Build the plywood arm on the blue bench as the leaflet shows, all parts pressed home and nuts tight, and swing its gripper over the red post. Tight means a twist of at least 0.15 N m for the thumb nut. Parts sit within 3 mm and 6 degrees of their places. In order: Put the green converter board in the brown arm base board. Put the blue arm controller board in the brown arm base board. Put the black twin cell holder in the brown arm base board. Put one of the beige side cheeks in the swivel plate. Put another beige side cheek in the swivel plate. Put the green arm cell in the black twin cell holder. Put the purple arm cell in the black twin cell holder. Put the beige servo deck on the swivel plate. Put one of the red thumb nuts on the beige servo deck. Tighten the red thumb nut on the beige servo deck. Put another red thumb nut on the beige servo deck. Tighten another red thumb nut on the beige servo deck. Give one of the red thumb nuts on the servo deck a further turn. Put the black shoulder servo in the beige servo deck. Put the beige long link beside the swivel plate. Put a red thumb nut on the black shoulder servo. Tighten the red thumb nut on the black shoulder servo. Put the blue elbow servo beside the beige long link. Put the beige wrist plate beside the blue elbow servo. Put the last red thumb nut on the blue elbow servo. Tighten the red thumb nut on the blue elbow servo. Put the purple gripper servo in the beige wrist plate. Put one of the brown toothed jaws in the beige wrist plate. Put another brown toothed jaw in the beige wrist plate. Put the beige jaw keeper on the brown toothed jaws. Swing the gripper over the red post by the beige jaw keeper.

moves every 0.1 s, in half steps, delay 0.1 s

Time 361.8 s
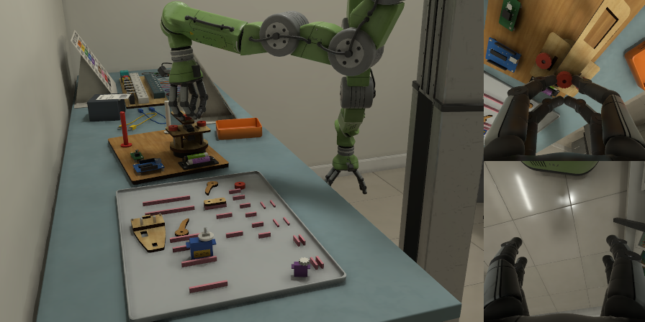C521 R593698680500600500400500495126t518426647i518574647m482574647r482426647e586589619 L464591579509599494557500582018t519517647i518482646m482493643r482506643e526534545

Lt500495499i500507498m500501500r500499500
Lt500501500i500500501m500499500r500501500
Li500499500m500499500r500502500
Lt500502500i500498500m500498500r500502500
L503498499500488500500i500498499m500497500r500503500
L504492502500466500500t500502499i500497499m500497500r500503500
L506490507499436502500t500507500i500493500m500489502r500512502
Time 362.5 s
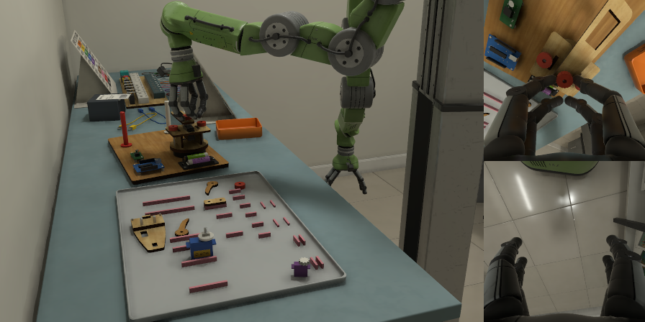C521 R593698680500600500400500495126t518426647i518574647m482574647r482426647e586589619 L464590579509599494551500586023t519519647i518480646m482490643r482509643e525534545

L506494511499406502500t500506500i500495501m500488503r500513503
L505500513500386500500t500504500m500488503r500512503
L501500513502380501500r500507502
L496500514502380501500m500496501r500504501
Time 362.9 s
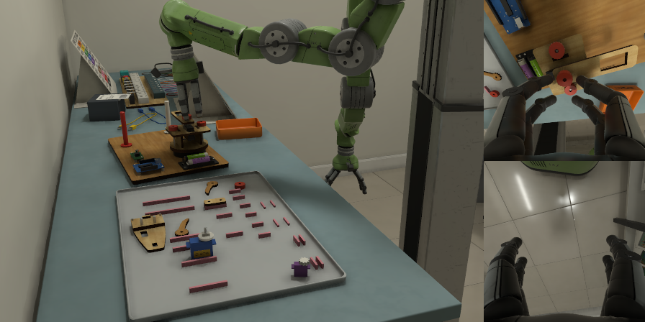C521 R593698680500600500400500495126t518426647i518574647m482574647r482426647e586589619 L464589582510600501483501599035t519525647i518474647m482478646r482522646e525539545

L492498512500380500500
L491498509500380500500m500498500
L489498506499380502500r500501500
L488500503500380500500
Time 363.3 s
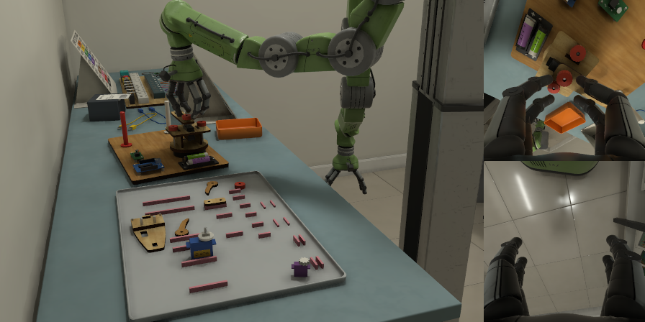C521 R593698680500600500400500495126t518426647i518574647m482574647r482426647e586589619 L462589585505600508413500550035t519525647i518474647m482476647r482524647e525546545

L484498502500380500500
L484500497500380500500
L485498493499380502500
L490498489499380502500
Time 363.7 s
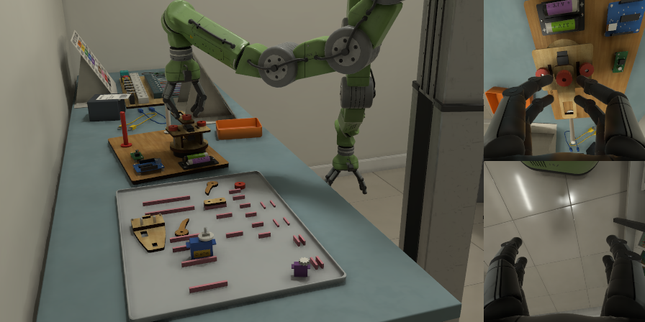C521 R593698680500600500400500495126t518426647i518574647m482574647r482426647e586589619 L458590586497600509406500465035t519525647i518474647m482475646r482525647e524552545

L490498487500380500500
L491498485500380500500
L495498482499380502500
L499498482499380502500
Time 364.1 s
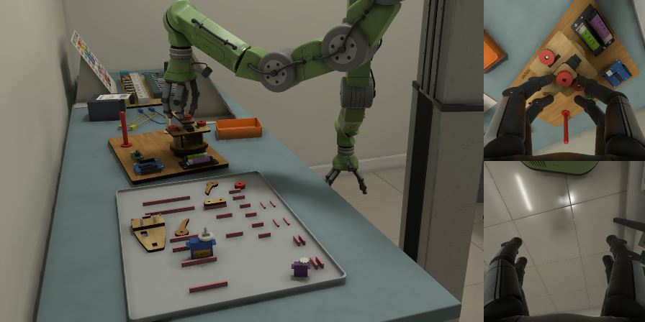C521 R593698680500600500400500495126t518426647i518574647m482574647r482426647e586589619 L456589583491600503468500405035t519525647i518474647m482475646r482525647e524555546

L504500482500380500500
L506498483500380500500e496494505
Re501498503 L510498483499380502500e502480501
Re499502502 L513500486499380502500e504470500
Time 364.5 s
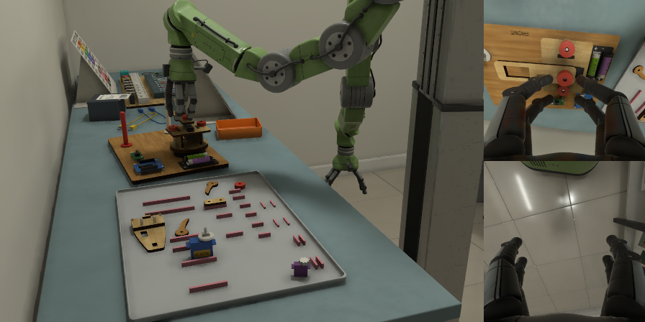C521 R593698680500600500400500495126t518426647i518574647m482574647r482426647e586588619 L456589579492600494553500415035t519525647i518474647m482475646r482525647e524556547

Re500504500 L516502488500380500500e503468497
Re500504500 L517502490500380500500e501468498
L518504493500378500500e498482499
L514502498499406502500e497496501
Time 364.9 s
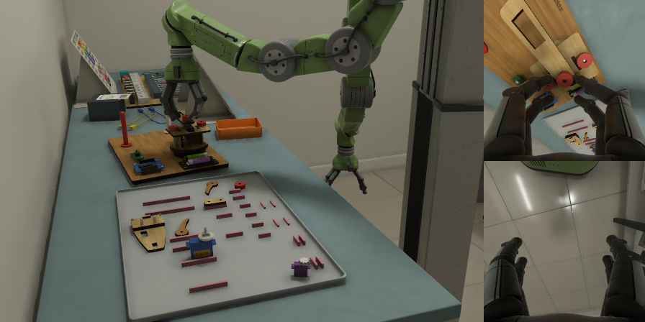C521 R593698680500600500400500495126t518426647i518574647m482574647r482426647e586589619 L460590577499599490599500487035t519525647i518474647m482475646r482525647e524549547

L507500499499454502500
L504498500500488500500
hold
L502498496
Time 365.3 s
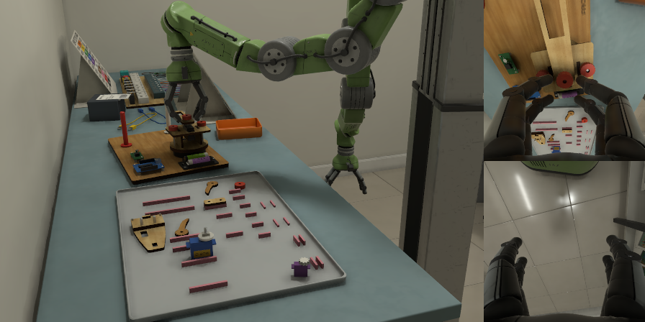C521 R593698680500600500400500495126t518426647i518574647m482574647r482426647e586589618 L461590577502599489598500519035t519525647i518474647m482475646r482525647e524549547

hold
hold
Lt500495500i500506499m500505500r500494500
Lt500490500m500510500
Lt500495500i500506500
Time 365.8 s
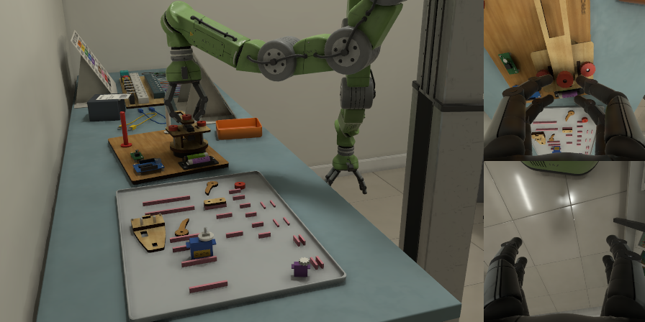C521 R593698680500600500400500495126t518426647i518574647m482574647r482426647e586589618 L461590577502599489598500519033t519524646i518475647m482475646r482524647e524549547

Lt500495500i500505500m500505500r500494500
Lt499501500i500505500m500503500
Lt499498499i500502499m500502499r500497499
Lt500493497i500509496m500509496r500492496
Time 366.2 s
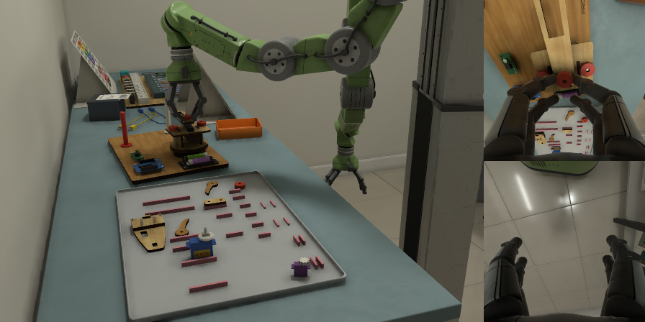C521 R593698680500600500400500495126t518426647i518574647m482574647r482426647e586589619 L461590577502599489598500519021t519519647i518481647m482484646r482517647e524549547

Lt500487495i500516493m500516493r500485493
Lt500485495i500518493m500517493r500484493
Lt500486495i500518493
Lt500486495
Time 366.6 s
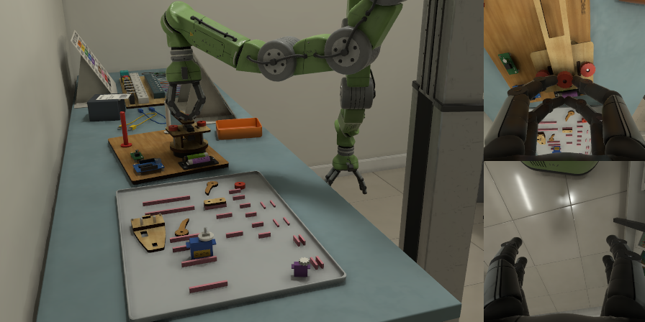C521 R593698680500600500400500495126t518426647i518574647m482574647r482426647e586589618 L461591577502599489598500519018t518517646i518483646m482495642r482507642e524549547

Li500519493
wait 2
L501498498502512501500
L496498498502534501500t500487495i500517493m500507497r500493497
L494498499500562500500
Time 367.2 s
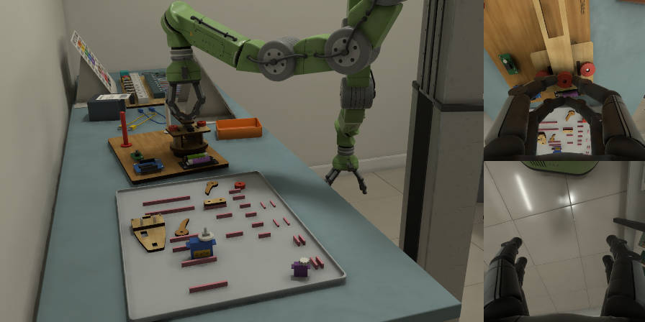C521 R593698680500600500400500495126t518426647i518574647m482574647r482426647e586589618 L461591577502599490599500516018t519517646i518483646m482495642r482507642e524549547

L489498500500590500500i499516494m500506498
L488498503500606500500t500488495r500494498
L489498506500612500500i499515494m500505498
L492498507500612500500i499515494r500495498
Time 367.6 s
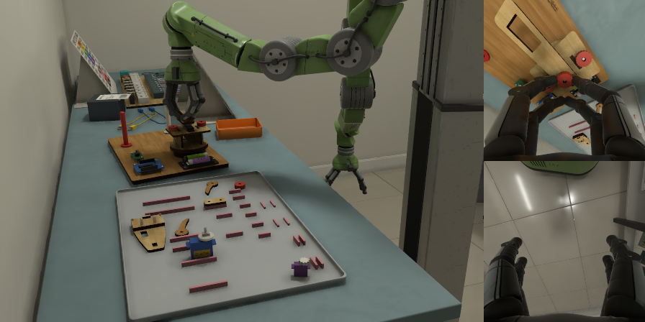C521 R593698680500600500400500495126t518426647i518574647m482574647r482426647e586589619 L458590578496599490590500457018t519517646i518483646m482495643r482507643e525549547

L493498510501610498500t500489496i499514495
L495498511501610498500i499514495m500504498e504490495
Re500496504 L499498513503612499500i499514495r500496498e508488493
L503498512502612501500t500490496i499514495
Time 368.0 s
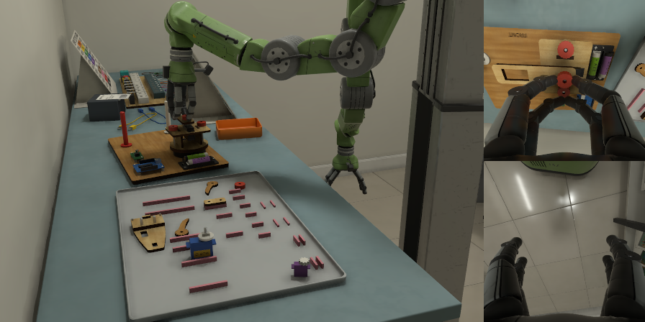C521 R593698680500600500400500495126t518426647i518574647m482574647r482426647e586589619 L456591580491600496531499405018t519517646i518483646m482495643r482507643e526548546

L505498513500612500500i499513495m500503498
L508498512500610500500i499513495
L511498509501610498500i499513495m500503499
L514500508501612498500i499514495m500504499
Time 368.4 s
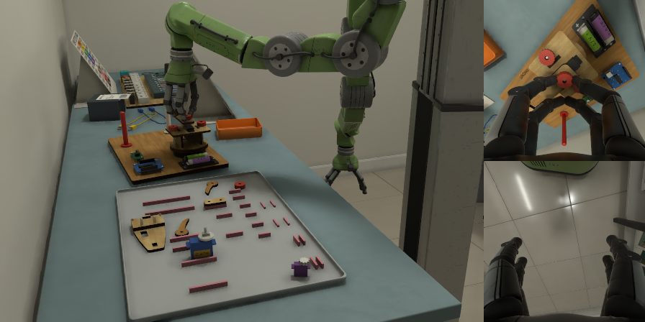C521 R593698680500600500400500495126t518426647i518574647m482574647r482426647e586588619 L456591584491600504451499413018t519517646i518483646m482494642r482507643e527546544

L515498505500612500500t500489496i499515494m500505498r500495498
L517498501502612501500
Re500502500 L518498499503612499500i499514495e499470497
L517498497501610498500
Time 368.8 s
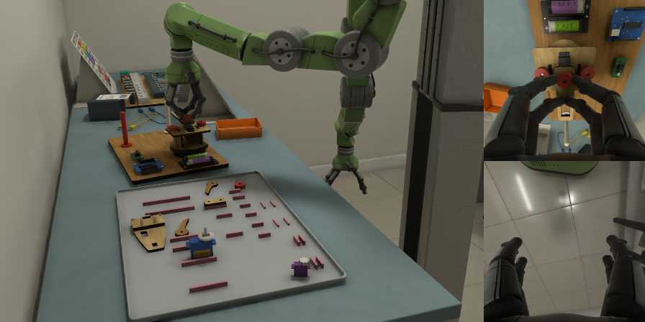C521 R593698680500600500400500495126t518426647i518574647m482574647r482426647e586588619 L459591586497600509403500476018t519517646i518483646m482495643r482507643e527542544

L517498492500610500500
L516498489500610500500t500490496i499513495m500504498r500496498e495486502
L515498487500612500500e494494504
L513498486500612500500i499513495m500503499r500496499e493496506
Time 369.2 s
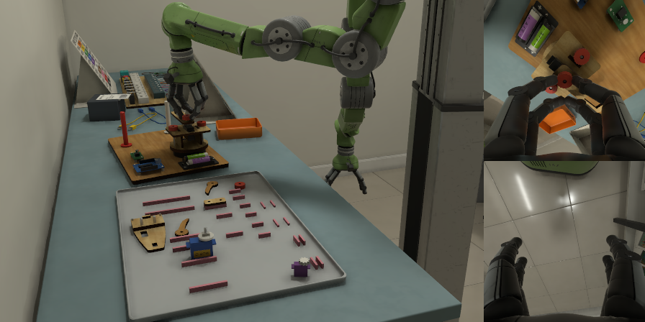C521 R593698680500600500400500495126t518426647i518574647m482574647r482426647e586589619 L462591585506600508416500554018t519517647i518483646m482495643r482507643e527537544

L510500483500612500500i499513495m500504499e493494506
L506500483500612500500t500489496i499514495m500504498r500496498e493494506
L504498482500612500500i499513495e495494506
L499498482500612500500i499513495m500504498r500496498e496496505
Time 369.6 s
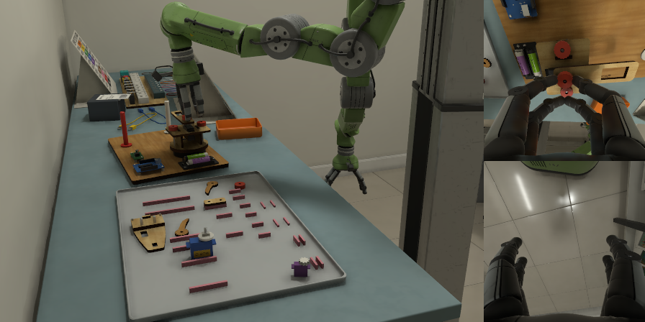C521 R593698680500600500400500495126t518426647i518574647m482574647r482426647e586589619 L464591582510600501483500598018t519517646i518483646m482494643r482507643e526536545

L497500483500610500500i499513495e498498505
L497498488500586500500i499513495e498500504
L499498493500544500500i498514495m500504498r500495498
Li498514495
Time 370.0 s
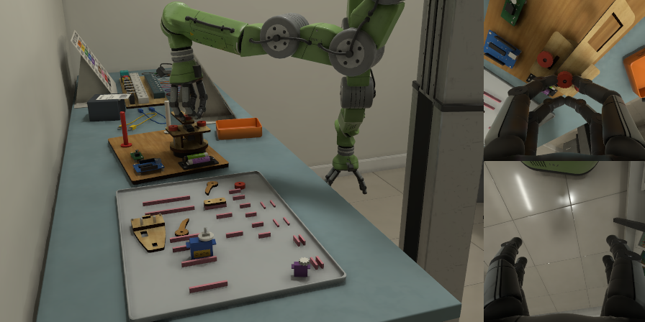C521 R593698680500600500400500495126t518426647i518574647m482574647r482426647e586589619 L464591579508599494554500584018t519517646i518483646m482495643r482507643e526535545

Li498514495
L502498496500500500500i498513495
Li498513495
Li498513495
Lt500494498i499507498m500502499r500498499
L502500496t499500500i500501500m500501500r500499500
Lt500501500i500499500m500499500r500501500
Lt500501500i500498500m500498500r500502500
L504498500500488500500t500502500i500498500m500497500r500503500
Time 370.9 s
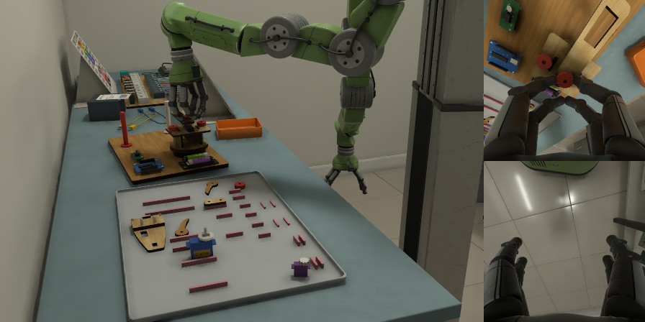C521 R593698680500600500400500495126t518426647i518574647m482574647r482426647e586589619 L463591579508599494559500581021t518519647i518482646m482494643r482508643e526535545

L505494502500464500500t500502500i500497500m500497500r500503500
L507492508500434500500t500507500i500493500m500487502r500511502
L506494511500406500500t500505500i500495500m500486503r500512503
L503496512500388500500m500487503r500512503
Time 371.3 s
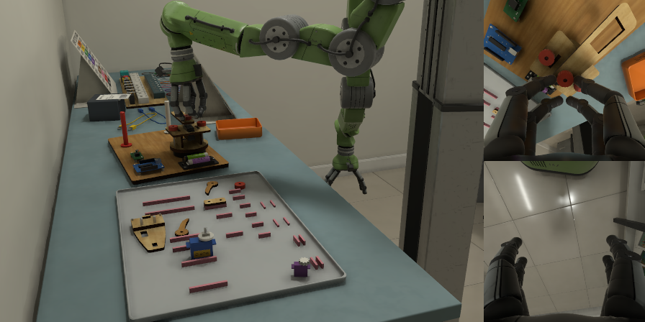C521 R593698680500600500400500495126t518426647i518574647m482574647r482426647e586589619 L464590580509599496537500593027t518522647i518479646m482489643r482512644e525537545

L501498513499382502500m500492502
L498500514499380502500r500504501
L494500513500380500500
L491498509500380500500
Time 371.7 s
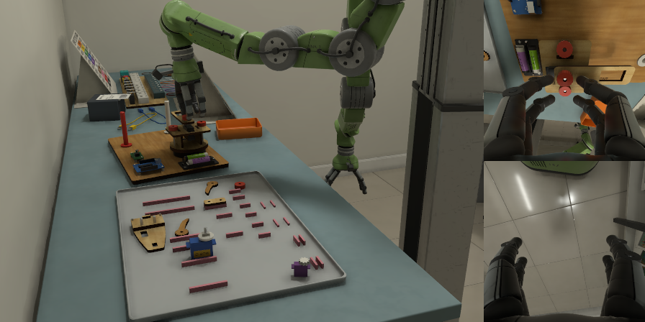C521 R593698680500600500400500495126t518426647i518574647m482574647r482426647e586589619 L464590584509600504455501589034t518526647i518476646m482477646r482523646e525543545

L489498506500380500500m500499500r500501500
L485498504499380502500
L485498500499380502500
L486498498502380501500
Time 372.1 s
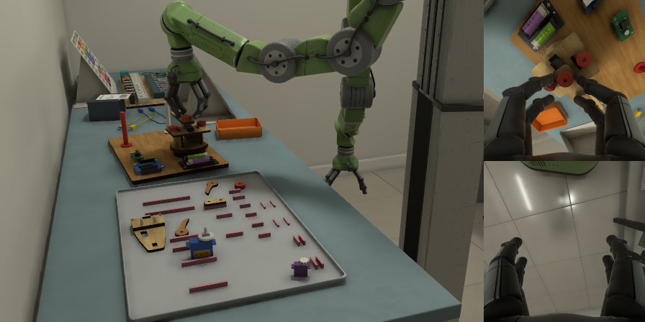C521 R593698680500600500400500495126t518426647i518574647m482574647r482426647e586589619 L461590586502600509402500522034t518526647i518475646m482476646r482525647e524550545

L487498494502380501500
L487500490500380500500
L490498487500380500500
L491498485499380502500
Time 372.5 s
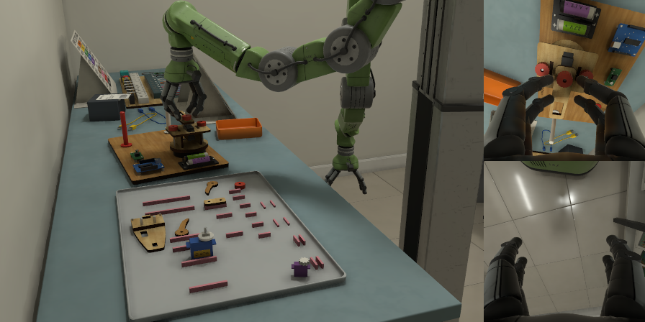C521 R593698680500600500400500495126t518426647i518574647m482574647r482426647e586589619 L457590585494600508421500439034t518526647i518475646m482475646r482525647e524555545

L494498484499380502500
L499498482500380500500
L504500482500380500500
L506498483500380500500
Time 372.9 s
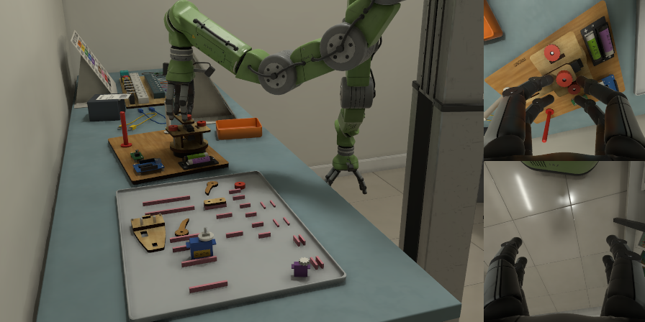C521 R593698680500600500400500495126t518426647i518574647m482574647r482426647e586589619 L456590582490600500497500400034t518526647i518475646m482475646r482525647e524557546

Re501500498 L509498484500380500500e501482503
Re501500498 L511500485500380500500e504468500
Re498500499 L515502487500380500500e505466498
Re502500501 L517502490500380500500e503468499
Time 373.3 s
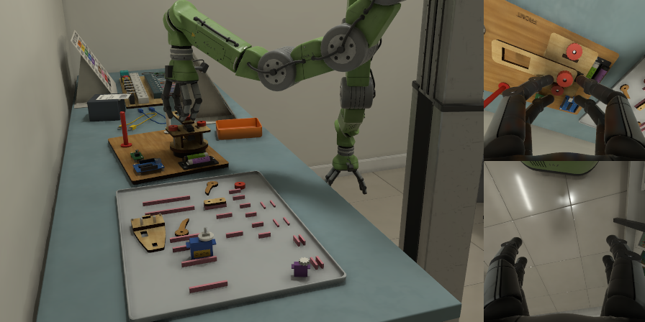C521 R593698680500600500400500495126t518426647i518574647m482574647r482426647e586589619 L457590578494600492576500435034t518526647i518475646m482475646r482525647e524554547

L518502493499382502500e500478500
L515502496499408502500e497490501
L508502497500452500500e497498503
hold
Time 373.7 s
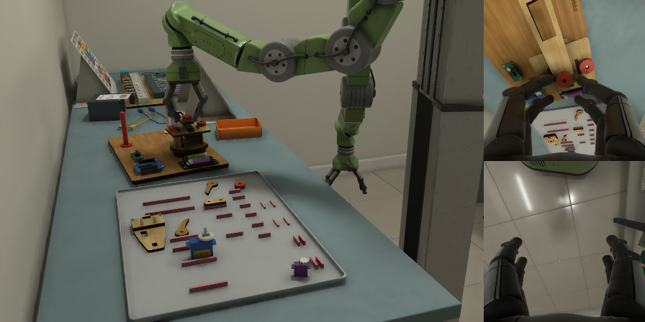C521 R593698680500600500400500495126t518426647i518574647m482574647r482426647e586588619 L461591577501599490600500509034t518526647i518475646m482475646r482525647e525549547

hold
L503498499
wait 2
Lt500494500i500505500m500505500r500495500
Lm500510500
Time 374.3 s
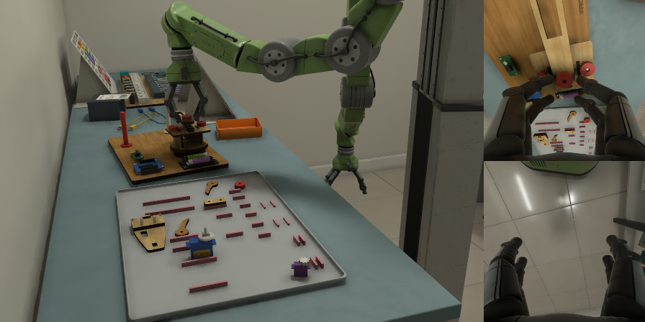C521 R593698680500600500400500495126t518426647i518574647m482574647r482426647e586589619 L461591577502599490599500515034t518526647i518475646m482475646r482525647e524549547

Lt500494500m500505500r500495500
Lt500494500i500505500m500505500r500495500
Li500505500m500503500r500495500
Lt500498500i500501500m500501500r500499500
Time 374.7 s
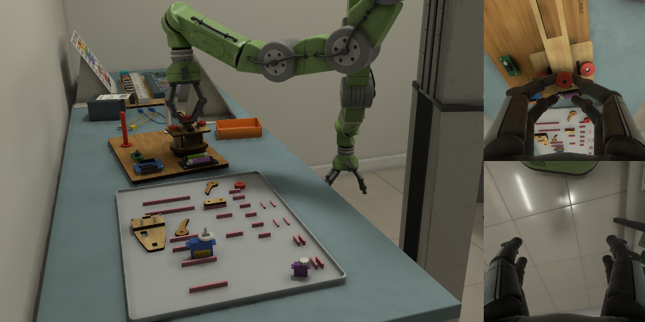C521 R593698680500600500400500495126t518426647i518574647m482574647r482426647e586589619 L461591577502599490599500515022t518519647i518480647m482482647r482519647e524549547

Lt500491496i500512496m500512496r500489496
Lt500484492i500522490m500521490r500480490
Lt500484492i500523489m500520490r500480490
Lt500484494i500522491m500512495r500488495
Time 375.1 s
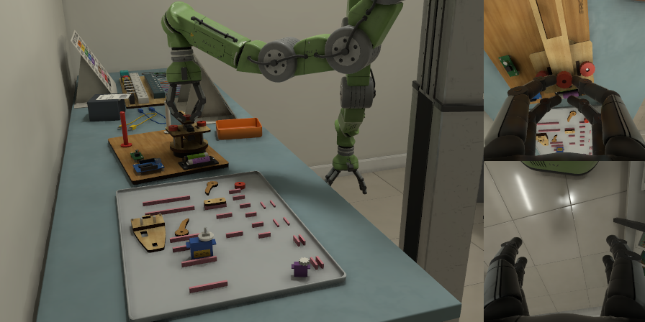C521 R593698680500600500400500495126t518426647i518574647m482574647r482426647e586589619 L461591577502599490599500515018t518517647i518482646m482492643r482509643e524550547

Lt500485495i500520492m500508497r500491497
Lt500485494
L499498497500512500500t500486494r500492496
L497498497500534500500t500488495i500517494m500505498r500495498
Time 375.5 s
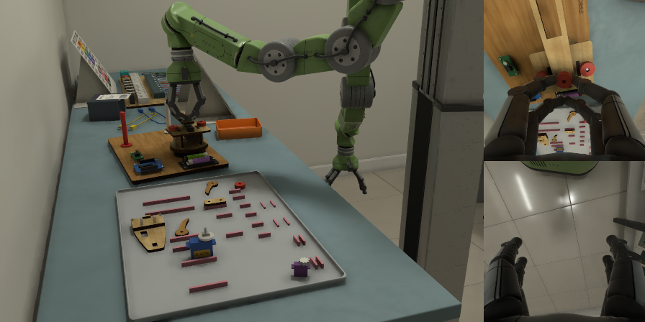C521 R593698680500600500400500495126t518426647i518574647m482574647r482426647e586589619 L461591577502599490599500514018t519516647i518482646m482495642r482506643e524550547

L493498497500562500500t500489496i500515495m500503499r500497499
L489498500500588500500t500490497i500513496m500502500r500498500
L488498503500602500500t500491497i500512496m500501500r500499500
L489498506502606501500t500492497i500511496m500501500r500500499
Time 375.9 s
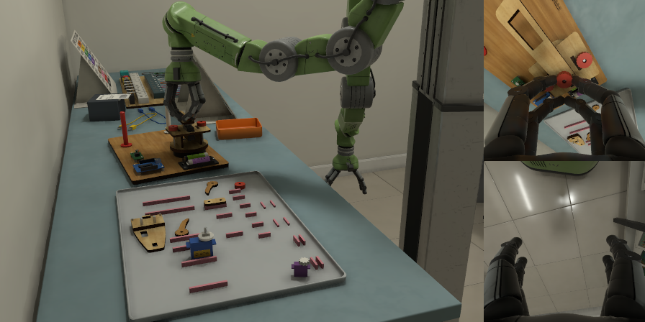C521 R593698680500600500400500495126t518426647i518574647m482574647r482426647e586589619 L459591577497599490593499464018t519517647i518482646m482494643r482507643e525549547

Re500502500 L490498507502608501500t500493497i500509497m500499500r500501500e507492494
L493498510500608500500t500494498i500508498m500497501r500503501
L495500511500608500500i500507498
L499500513500606500500i500508498r500501501
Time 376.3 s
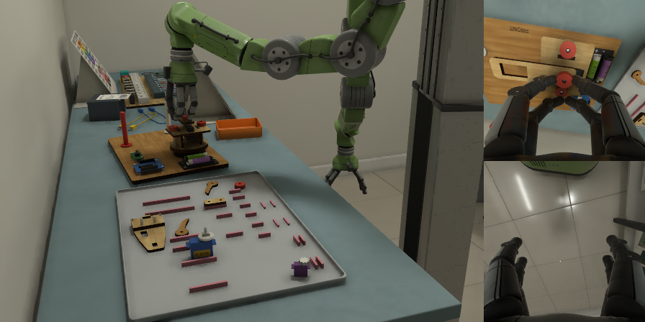C521 R593698680500600500400500495126t518426647i518574647m482574647r482426647e586589619 L456591580491599495540499408019t519517647i518482647m482492644r482509644e527548546

L502500514500606500500i500509497m500500499
L505500513501608498500
L508500512501608498500m500501500
L510500511500606500500
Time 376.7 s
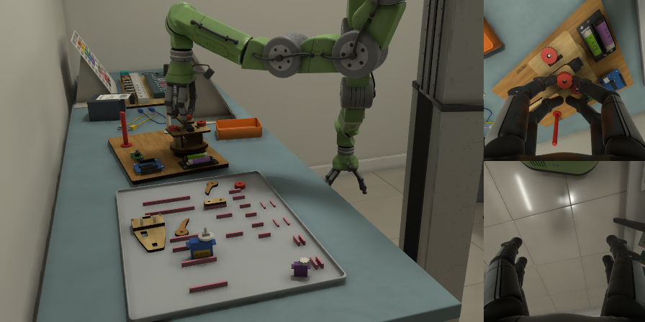C521 R593698680500600500400500495126t518426647i518574647m482574647r482426647e586589619 L456591583491600503463500407019t519517647i518482647m482492643r482510644e527547545

L513500510502606501500
Re501500498 L515500507503608499500e500478496
L517500506501608498500e499476497
Re501498503 L517500501500608500500i501507498m500499500r500501500e498474499
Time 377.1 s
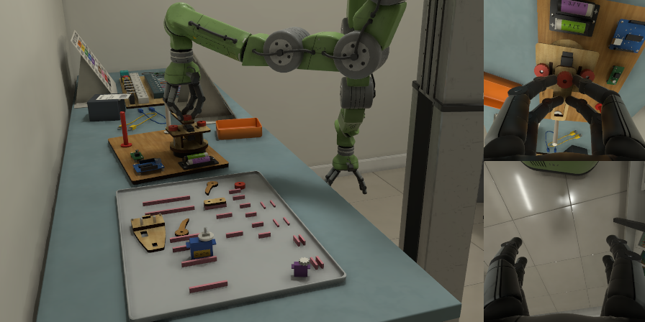C521 R593698680500600500400500495126t518426647i518574647m482574647r482426647e586589619 L458591586496600509408500461019t519518647i518482646m482492644r482510644e527543544

L515500500500584500500i501507498
L510500498500542500500i501507498
Li501508498
L503500499t499492497i501509497m500501499r500498499
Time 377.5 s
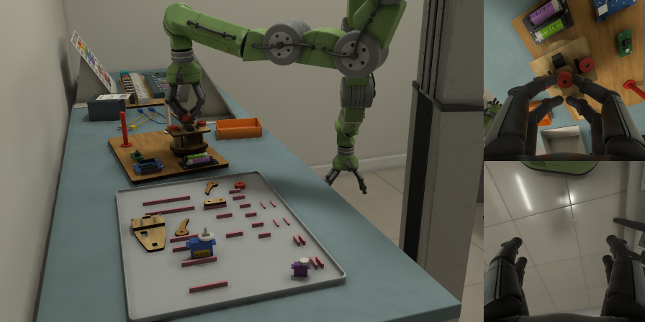C521 R593698680500600500400500495126t518426647i518574647m482574647r482426647e586588619 L460591586501600509400500508020t520518647i518482647m482491644r482510645e527539544

Lt499491497i501510497m500502499
Li501510497
Li501511496m500502499r500498499
Li501511496
Li502511497m500501500
L504500500502512501500i502510497
L507498499503534499500i502510497
